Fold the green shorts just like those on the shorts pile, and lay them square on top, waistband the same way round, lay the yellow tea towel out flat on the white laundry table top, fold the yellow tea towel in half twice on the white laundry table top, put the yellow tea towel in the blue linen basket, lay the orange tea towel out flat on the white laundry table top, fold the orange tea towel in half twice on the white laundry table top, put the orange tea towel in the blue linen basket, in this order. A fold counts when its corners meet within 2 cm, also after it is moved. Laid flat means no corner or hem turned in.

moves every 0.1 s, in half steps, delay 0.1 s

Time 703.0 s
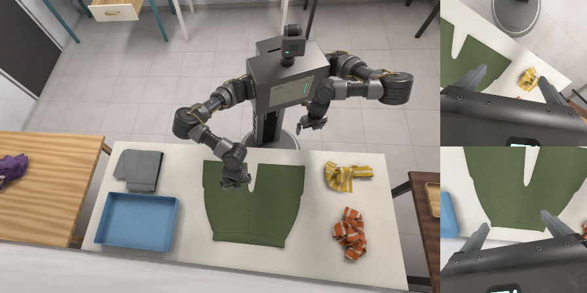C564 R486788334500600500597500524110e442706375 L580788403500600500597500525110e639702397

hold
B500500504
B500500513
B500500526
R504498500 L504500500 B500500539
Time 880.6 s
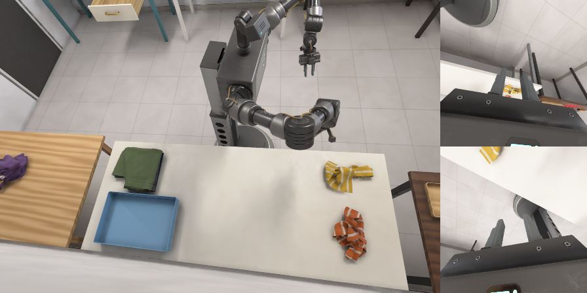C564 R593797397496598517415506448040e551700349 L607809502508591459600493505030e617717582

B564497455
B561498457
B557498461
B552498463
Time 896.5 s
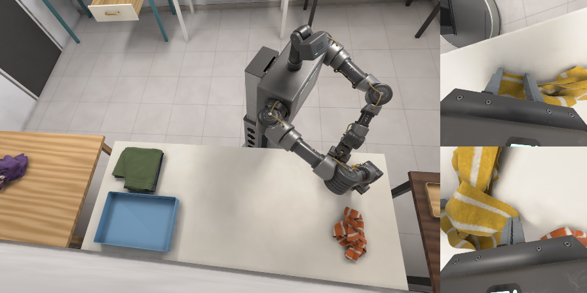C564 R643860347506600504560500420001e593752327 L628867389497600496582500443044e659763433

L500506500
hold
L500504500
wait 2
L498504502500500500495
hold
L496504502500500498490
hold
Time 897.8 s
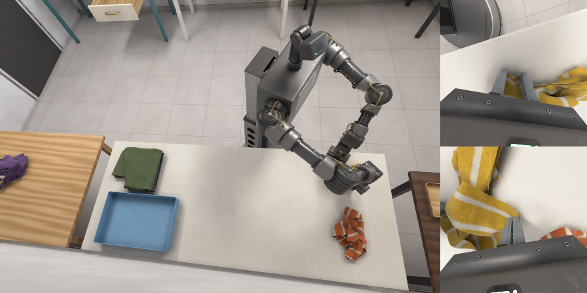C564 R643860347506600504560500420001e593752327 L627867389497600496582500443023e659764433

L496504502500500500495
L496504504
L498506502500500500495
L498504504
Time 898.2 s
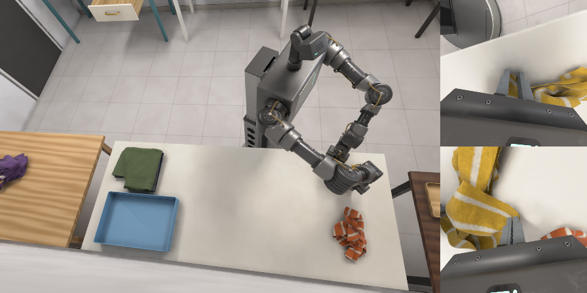C564 R643860347506600504560500420001e593752327 L627867390497600495582500443013e660764433

L498504502500500498494
L498504502502500498494
L498506502502500500500
hold
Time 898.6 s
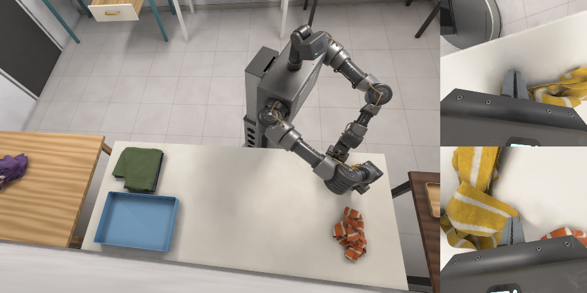C564 R643860347506600504560500420001e593752327 L626867390497600496582500443004e659764433

L500504502
hold
L500504500500500500495
hold
hold
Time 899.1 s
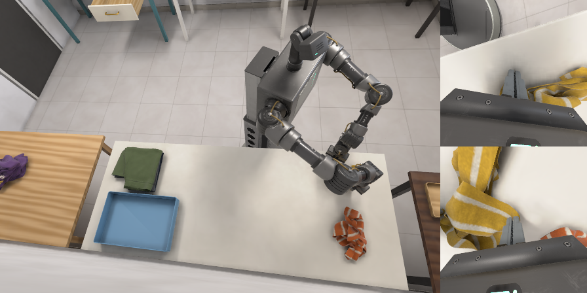C564 R643860347506600504560500420001e593752327 L626867390497600495582500443002e659764433

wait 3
R500492498500500502500 L500490502500498500500
R500482498502502504500 L500474502500496498500
R500472498503504506500 L500454502500496496500
R498464498503504508500 L500438502498494496500
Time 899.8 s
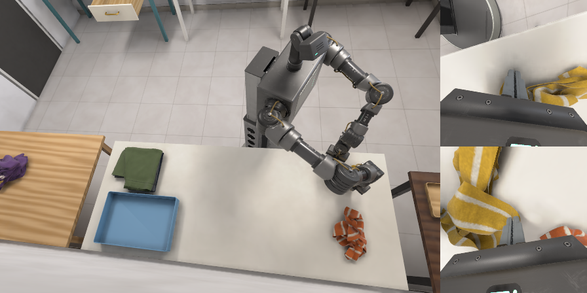C564 R643857346504600505560502420001e593750327 L626864390498600495583499444002e661760433

R498460498501504508500 L502432504498492496500
R498458498501506510500 L502434504498492496500
R496458498503512508500 L503438506498494496500e510450503
R496460496505520506500 L505448506498494498500e508456503
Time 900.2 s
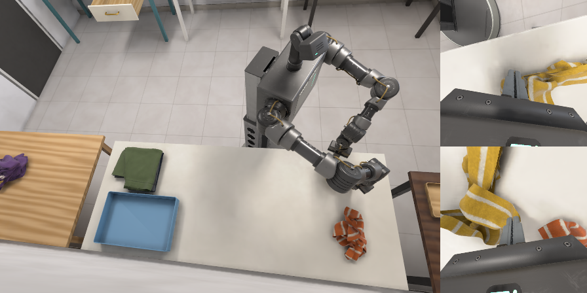C564 R642849346498600506556506417001e594744327 L627850391501600493586495449002e663750434

R496464496507524505500 L504456504496494500500
R496466496507526505500 L505460506494496501500
R496466496504526504500 L507462507494496501500
R494466499504528504500 L507464507494496501500
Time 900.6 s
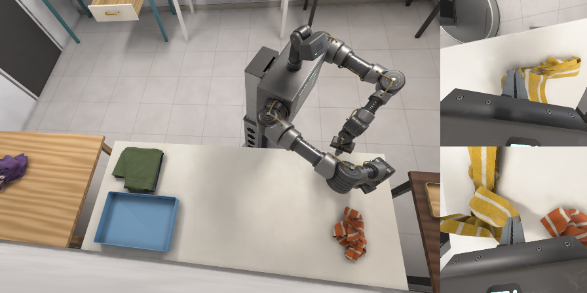C564 R641841345497599511541511409001e591741325 L628840392502599490587493452002e667744437

R492468499504528504500 L507468507494496503500
R492468497505528506500 L507470507494496503500
R494470497505526506500 L509472509496496500500
R494470497504526504500 L509472509496496500500
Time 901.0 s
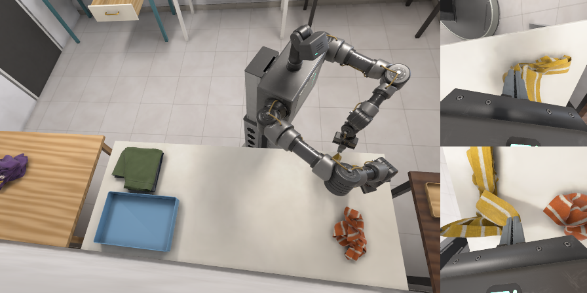C564 R640834344496599515521515403001e588738322 L629834394501599486589493455002e670740441

R492470499504526504500 L509472509494494501500
R490470499504528504500 L509472509494496501500
R490470499506528503500 L509472509494496501500
R490468499506526503500 L509472507494496503500
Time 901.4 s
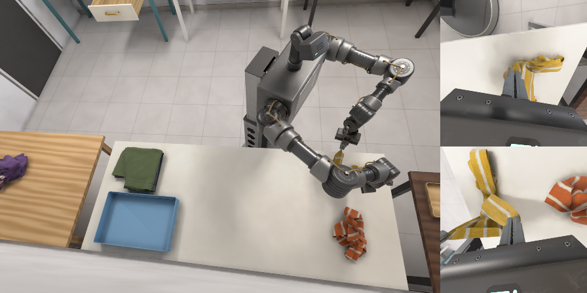C564 R638828344497598519501519402001e584736319 L631828395501598482590491458002e673736446

R492468497504526504500 L511472507494496503500
R490468499505526506500 L511472509494496503500
R490468501505526506500 L509470509494494501500e510470521
R490466501504526504500 L507468507496496500500e506470516
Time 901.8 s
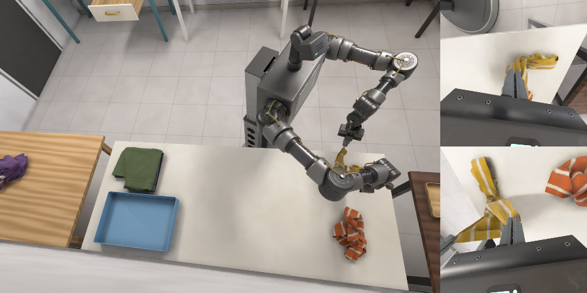C564 R636821344498597523482522404001e580733316 L634822397500597478592491461002e676732451

R488466501504528504500 L507466505496496502500
R488466501506528503500 L507466505496498504500
R490466503507526505500 L509466507496498504500
R490466503507526505500 L509466507494498505500
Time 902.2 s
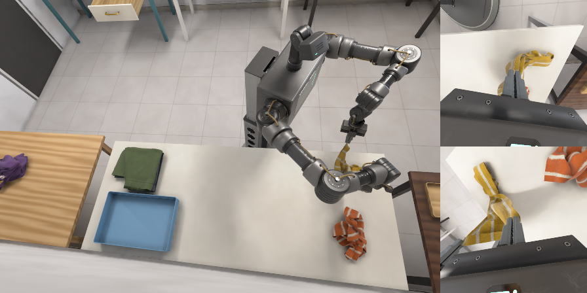C564 R634814344501596526463525411001e575731313 L635814398499597475593492464002e679727456

R488466503507526505500e479484490 L509466507494498505500
R488466503506526503500e475474490 L507466505496498504500
R486464503504526504500e475468492 L507464505496498504500
R484466504505526506500e475480490 L507464505496498504500
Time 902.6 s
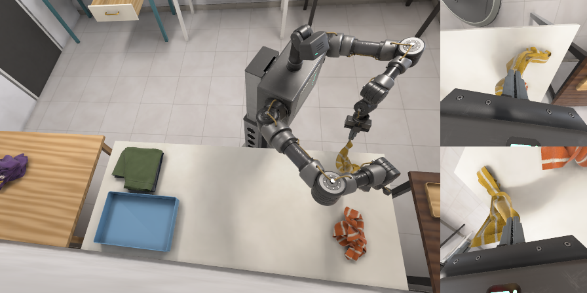C564 R632807344503595530446527420001e570727311 L637807400496596471593494465002e681723462

R486462505507526505500e473484489 L509462505495498507500
R486462505507528505500 L509464505
R486462505507528505500 L509462505496500504500
R484462506506526503500 L507460505494498505500
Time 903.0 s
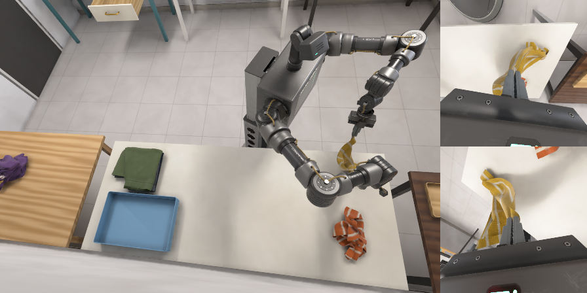C564 R629799345506594533430528434001e564724309 L639799401493595469594496466002e683719468

R482458506506526503500 L509458505494498505500
R483456508505526506500e469476493 L509458507496500504500
R481452508505526506500e468464497 L511454507496502504500
R481450510506526503500e463468496 L513448509496506504500
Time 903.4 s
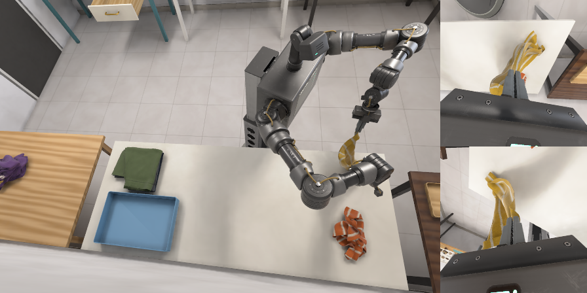C564 R625790347510593535418528450001e557719307 L640791402490593466594498466002e684715475

R479444514506526501500 L513444509496512504500
R476442518504524500500 L513442509496516504500
R476440522504522500500 L513440507496518502500e498470536
R476440524504522500500 L513440509498516502500e495468535
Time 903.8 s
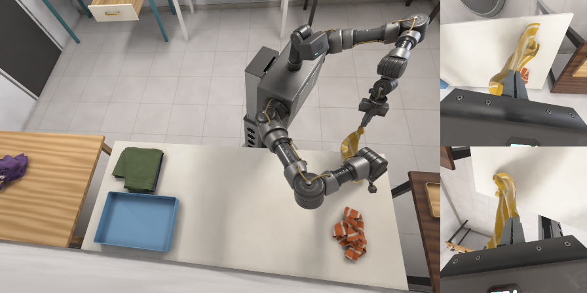C564 R621778350516592536410529467001e549714306 L643779404484592464591500458002e684710483

R478440524504522502500 L513442509498516502500e493470529
R478442524504520502500 L513442509498516502500
R482452520504516500500 L511452507498512502500
R487466515504510500500 L507468505498508502500
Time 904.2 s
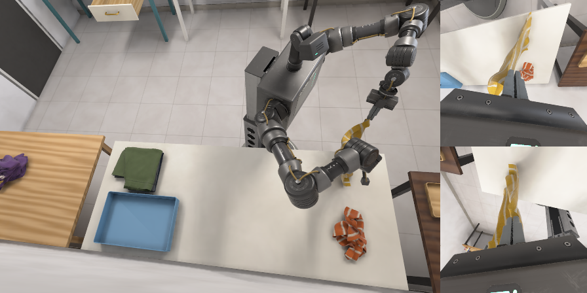C564 R616766355521591535406529481001e543710306 L646766405478591465585500448002e683704489

R493482509502506500500 L504484502
L502494500500502500500
hold
hold
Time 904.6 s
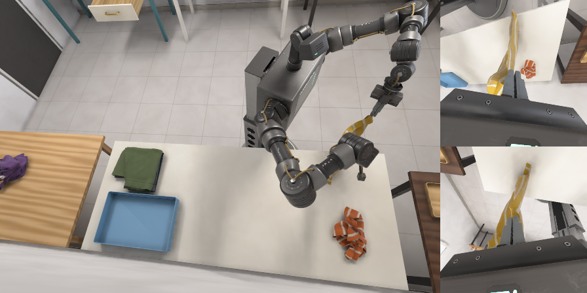C564 R615763356523591536406530485001e542709306 L647763406477591465584501445002e683703490

hold
R500500500
L498500500
hold
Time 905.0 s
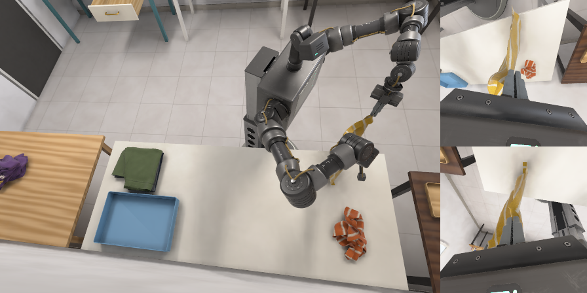C564 R615763356523591536406530485001e542709306 L647763406477591465584501445002e683703490

hold
hold
hold
hold
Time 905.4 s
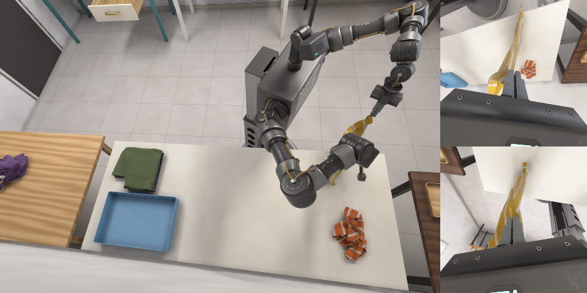C564 R615763356523591536406530485001e542709306 L647763406477591465584501445002e683703490

hold
hold
hold
hold
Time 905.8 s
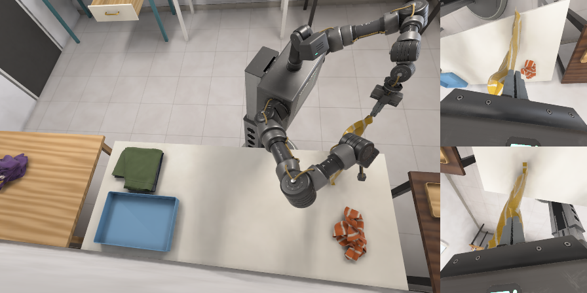C564 R615763356523591536406530485001e542709306 L646763406477591465584501445002e683703490

hold
hold
R500494500e500490502 L498494500e500492500
R500478500e500476502 L498480500e500478500
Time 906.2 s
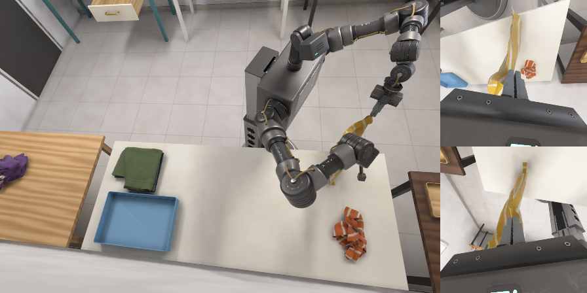C564 R615763356523591536406530485001e542709306 L646763406477591465584501445002e683703490

R500462500e500462500 L500462500e500462500
R498450502e500454502 L500450502e500454502
R498444502e500450502 L498444502e498450502
R500448500e500452502 L498448502e498452500
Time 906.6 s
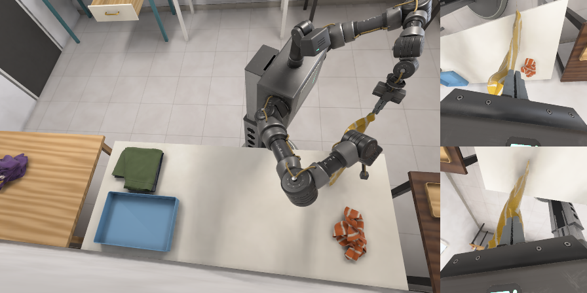C564 R615754356523591536406530485001e542699307 L646755406477591465584501445002e682694490

R500454500e500454500 L500454500e500456500
R500466500e500460498 L502466500e502462500
R500480500e500474498 L500482498e504474500
L500496500e502492500
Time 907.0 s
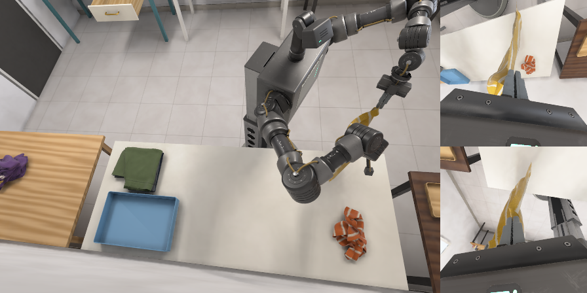C564 R615745356523591536406530485001e542691306 L646746406477591465584501445002e682686490

hold
R500500500
hold
hold
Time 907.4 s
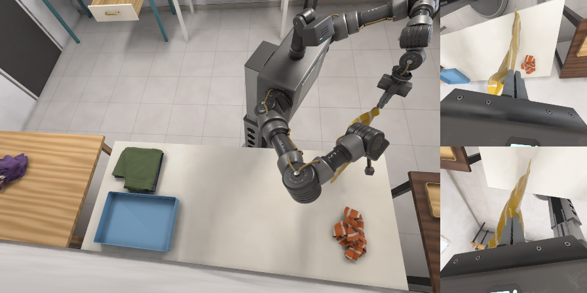C564 R615745356523591536406530485001e542691306 L647746406477591465584501445002e683686490

B500500498
B501500492
B502500483
B502500473
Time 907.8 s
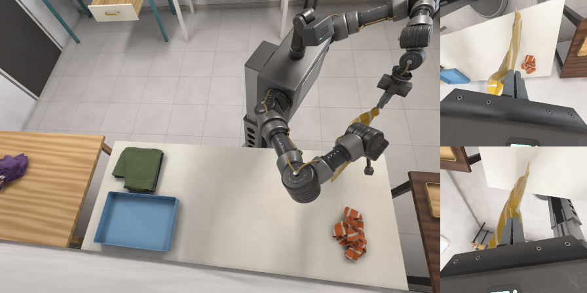C564 R614745355523591535405530487001e539691306 L646746405476591465583500444002e684686486

R498500496 L498500496 B503500464
B504500456
L496498496 B505500449
B505500441
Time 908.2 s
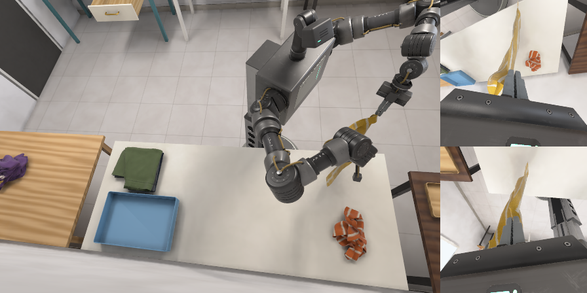C564 R602745347527591532405530497001e521691308 L640746392472591468576501435002e687686467

B505500435
R498500498 B506500430
B507500425
B507499423
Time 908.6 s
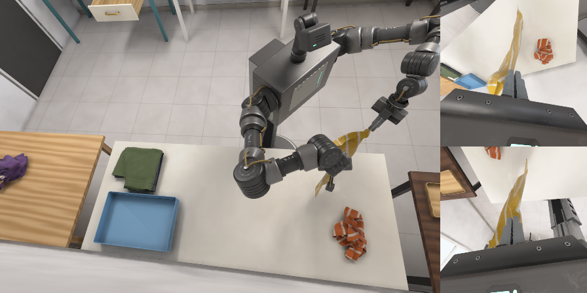C564 R581745337533591526406530517001e492691315 L627746373466591474562501421002e688686436

R498500500 L498500498 B507499421
B507499418
B507499417
B507499419
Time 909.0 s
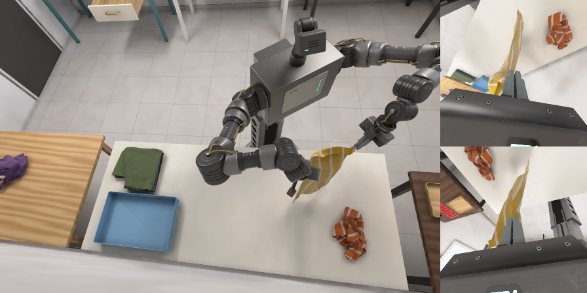C564 R553745330539591518413530539001e461691330 L607746354461591483541501409002e681686401

L498498502498502500500 B507499421
B507499423
B507500428
L502500502 B506500432
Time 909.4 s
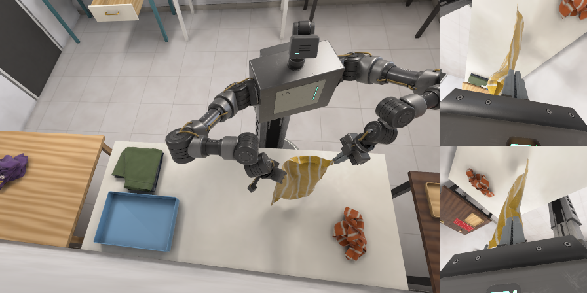C564 R525745330542591508424530558001e437691352 L583746341458591493517500402002e667686369

B505500438
B505500445
B505500453
B504500460
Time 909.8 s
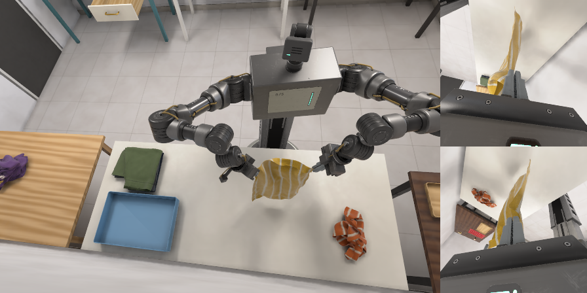C564 R504745335543591500436530571001e422691371 L563746335458591500499500400002e652686348

R504500500 L504500500 B502500468
B502500477
R504498502 B501500486
R504498500 L504498502500498500500
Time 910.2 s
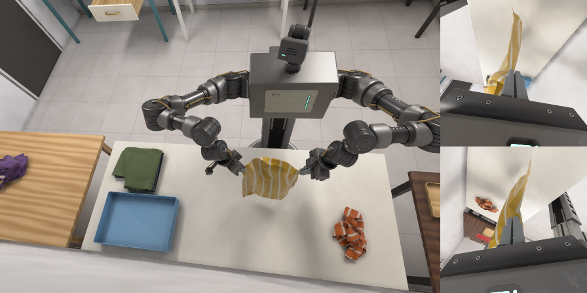C564 R495745338542591496443530576001e417691380 L553746333458591504490500400002e644686340

hold
L504500502500500500500
L502500500
hold
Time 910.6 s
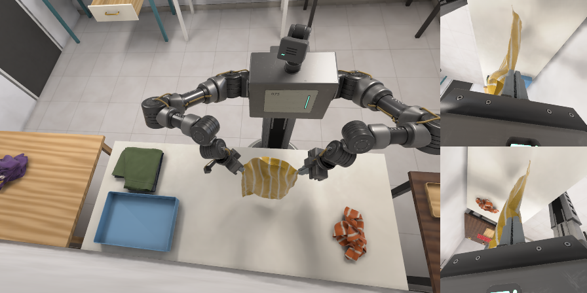C564 R495745338542591496443530577001e417691380 L553746334458591504491500400002e644686341

hold
hold
hold
hold
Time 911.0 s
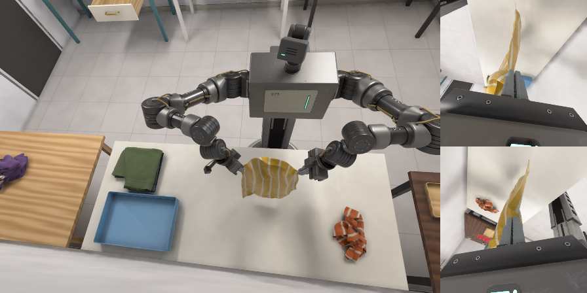C564 R495745338542591496443530577001e417691380 L553746333458591504491500400002e644686341

hold
hold
hold
hold
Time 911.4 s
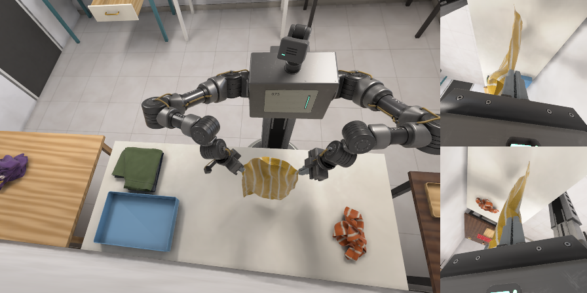C564 R495745338542591496443530577001e417691380 L553746333458591504491500400002e644686341

hold
hold
hold
hold
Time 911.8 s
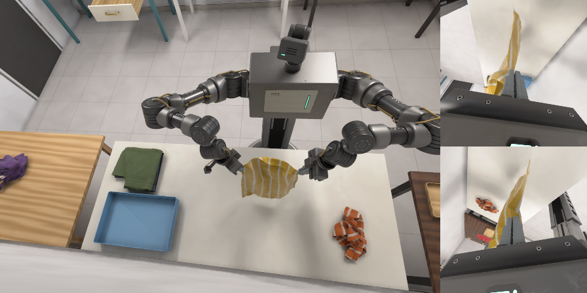C564 R495745338542591496443530577001e417691380 L553746333458591504491500400002e644686341

hold
hold
hold
hold
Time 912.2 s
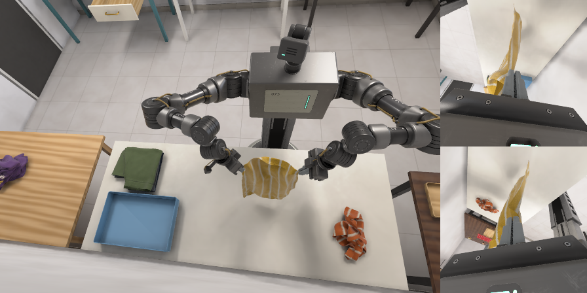C564 R495745338542591496443530577001e417691380 L553746333458591504491500400002e644686341

hold
hold
hold
hold
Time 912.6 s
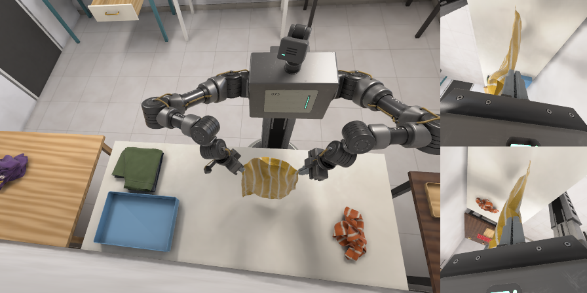C564 R495745338542591496443530577001e417691380 L553746333458591504491500400002e644686341

hold
hold
hold
hold
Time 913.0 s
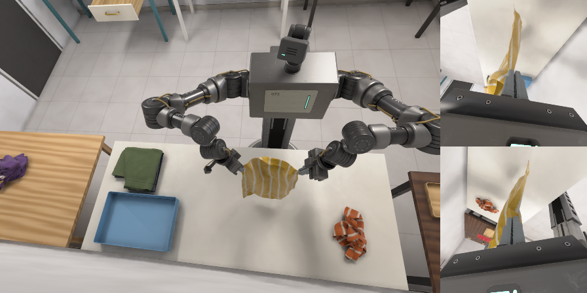C564 R495745338542591496443530577001e417691380 L553746333458591504491500400002e644686341

hold
hold
hold
hold
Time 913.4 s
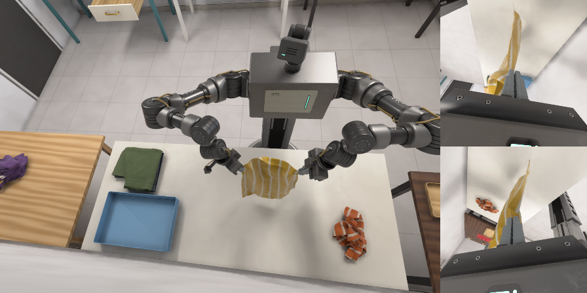C564 R495745338542591496443530577001e417691380 L553746333458591504491500400002e644686341

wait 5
R500498500e502504502 L500498500e500504504
Re504508502 Le499506506
Re504510504 Le499508506
Re504508504 Le499508508
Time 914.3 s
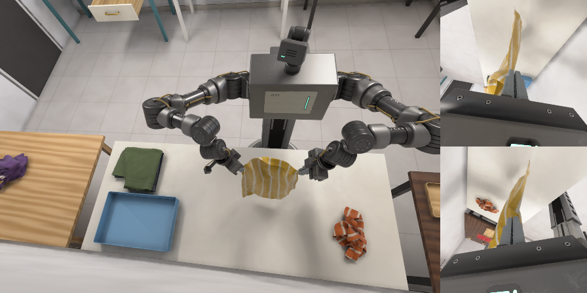C564 R495745338542591496443530577001e417693380 L553746333458591504491500400002e644687341

Re506512503 Le499512508
Re507514505 Le499514510
Re509514505 Le497516512
Re509516505 Le497516512
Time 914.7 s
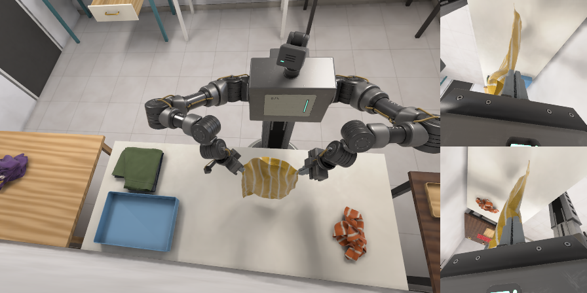C564 R495745338542591496443530577001e419696381 L553746333458591504491500400002e644690344

Re511516505 Le495516513
Re511516505 Le495516515
Re513518505 Le495518515
Re513518505 Le495518515
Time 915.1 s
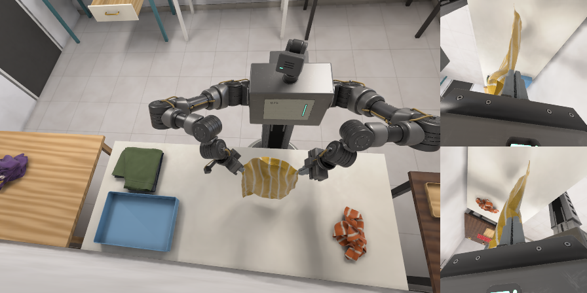C564 R495745338542591496443530577001e421699382 L553746333458591504491500400002e643693346

Re513516507 Le493518515
Re515516507 Le493518515
Re517516506 Le491518515
Re517516506 Le492518517
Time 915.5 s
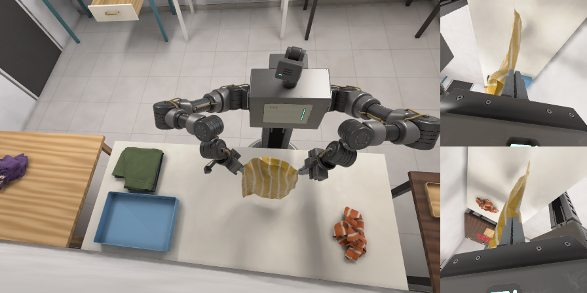C564 R495745338542591496443530577001e424703384 L553746333458591504491500400002e642697349

Re517516506 Le490518517
Re519514508 Le490518517
Re519512510 Le490518517
Re517508510 Le491514515
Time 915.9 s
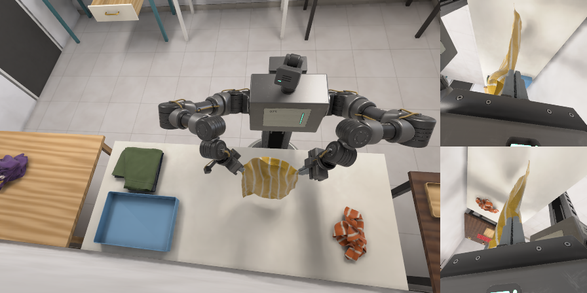C564 R495745338542591496443530577001e427706385 L553746333458591504491500400002e640701353

Re515504511 L500500502e491512513
Re511502509 Le493510509
R500502502e509502507 L500502500e495508507
R500502500e505502506 Le496504504
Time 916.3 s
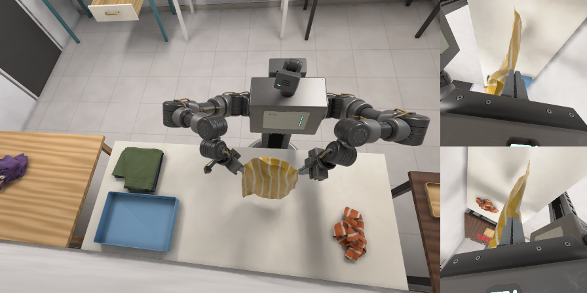C564 R495745338542591496443530577001e430707387 L553746333458591504491500400002e638703355

hold
hold
hold
R509502507502500500500 L511504507502502500500
R516504517506502499500e500498502 L521506512504504502500e525502508
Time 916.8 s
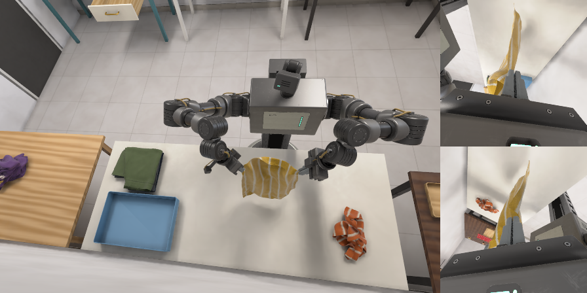C564 R495745338542591496443530577001e430707388 L553746334458591504491500400002e639703356

R527508525510502497500e501496506 L534508521508504501500e540502514
R535508533514504497500e499496508 L545510530510506501500e545510512
R536510539516504496500e499498506 L548512533512508501500e549518505
R534510539516502496500e496502502 L543514532512508501500
